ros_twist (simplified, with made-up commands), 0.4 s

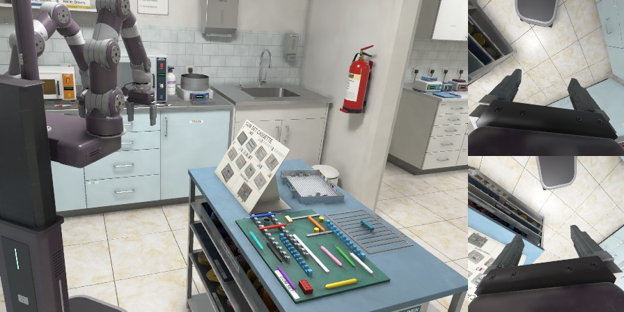R 306 -166 310, 0 0 -100, 0 100 0, 94. L 385 150 235, 0 0 -100, 0 100 0, 94. Base. Camera -1005 -1043 776, 88 31 -36, 36 -93 7

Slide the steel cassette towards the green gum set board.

right_twist: {linear: {x: 0.000, y: -0.001, z: 0.000}, angular: {x: 0.00, y: 0.00, z: 0.00}}
right_gripper: {position: 0.094}
left_twist: {linear: {x: 0.000, y: -0.001, z: 0.000}, angular: {x: 0.00, y: 0.00, z: 0.00}}
left_gripper: {position: 0.094}
cmd_vel: {linear: {x: -0.138, y: -0.266}, angular: {z: 0.590}}
